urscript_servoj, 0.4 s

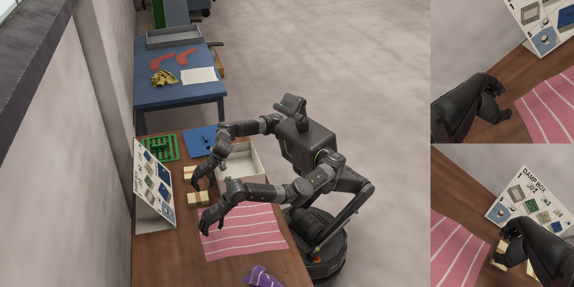R joints 117 3 -75 60 57 -100 72, 663 -7 163, 0 1 -100, 93 -37 -1, 40, tips 15 19 124, 21 74 126, 4 74 125, -12 75 122, -27 77 109. L joints 114 21 -64 36 76 -78 -8, 754 230 166, 0 0 -100, -93 37 0, 40, tips 15 -19 125, 21 -74 125, 4 -74 125, -12 -75 122, -27 -77 109. Torso joints 135. Base. Camera 1220 1210 1356, -38 -72 -58, -86 51 -7
servoj([2.0433, 0.0527, -1.3149, 1.0554, 1.0024, -1.7508, 1.2495]) # right
rq_move(149) # right
set_thumb([0.015, 0.019, 0.124]) # right
set_index([0.021, 0.074, 0.126]) # right
set_middle([0.004, 0.074, 0.125]) # right
set_ring([-0.012, 0.075, 0.122]) # right
set_little([-0.027, 0.077, 0.109]) # right
servoj([1.9930, 0.3721, -1.1246, 0.6329, 1.3351, -1.3616, -0.1387]) # left
rq_move(148) # left
set_thumb([0.015, -0.019, 0.125]) # left
set_index([0.021, -0.074, 0.125]) # left
set_middle([0.004, -0.074, 0.125]) # left
set_ring([-0.012, -0.075, 0.122]) # left
set_little([-0.027, -0.077, 0.109]) # left
set_torso([0.135])
set_base([0.000, 0.000, 0.0000])

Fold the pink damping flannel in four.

servoj([1.9115, 0.0909, -1.3519, 1.1011, 0.9248, -1.6583, 1.2867]) # right
rq_move(150) # right
servoj([1.8713, 0.3476, -1.1119, 0.5982, 1.3035, -1.2397, -0.1729]) # left
rq_move(147) # left
set_thumb([0.015, -0.019, 0.124]) # left
set_base([0.000, 0.000, 0.0003])
